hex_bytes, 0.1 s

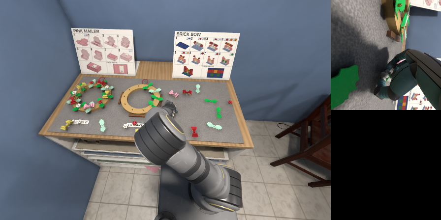R 57 639 471, 57 77 29, -45 0 89, 12, tips 14 21 91, 15 56 92, 5 36 57. Base. Camera 1503, 0 81 58, 100 0 0

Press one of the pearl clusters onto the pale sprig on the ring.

800800800800800800FFF800800800800800800800800800800800800
